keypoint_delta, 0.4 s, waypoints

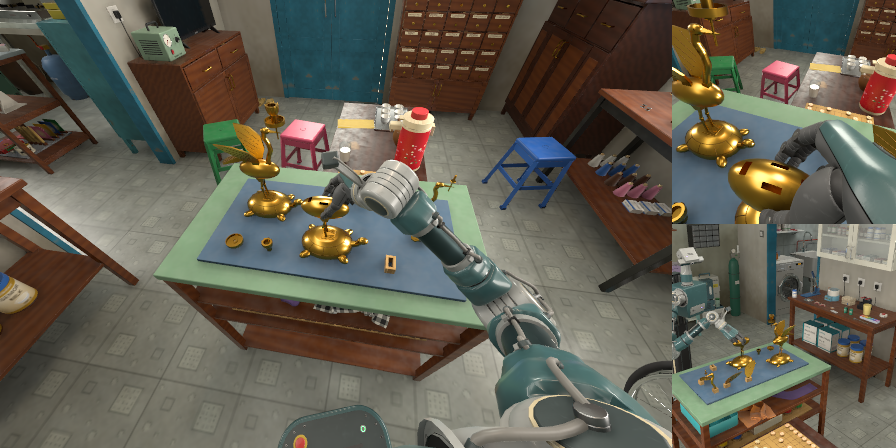R -21 410 416, -55 83 9, 13 -1 99, 48, tips 15 14 125, 24 76 125, 6 77 126, -10 43 56, -22 41 51. Base. Camera 586, 0 76 65, 100 0 0

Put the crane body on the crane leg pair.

R501503500501500513498500486t499500500i500499500m500499500r500500500l500500500 B500500500
